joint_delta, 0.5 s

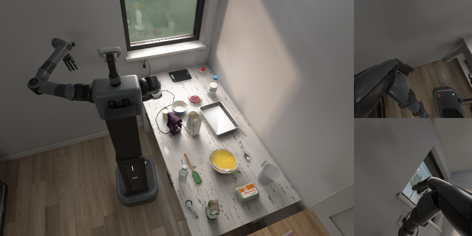R joints 31 19 -84 90 109 103 -77, 513 -13 181, 91 -25 -35, 33 -9 94, 96, tips 16 -13 122, 29 104 124, 6 107 125, -18 107 121. L joints 43 80 -26 109 93 -98 64, 517 315 429, -47 -34 -81, -76 -31 57, 96, tips 17 13 122, 29 -105 124, 6 -107 125, -18 -107 121. Torso joints 918. Base. Camera -978 -77 1552, 59 -19 -78, -24 -97 6

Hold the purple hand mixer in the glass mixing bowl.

R499503499504498501500500t500500500i501502500m500500500r500500500 L500501501503501499502500t500500501i500499500m500501500r500500500 B430508359
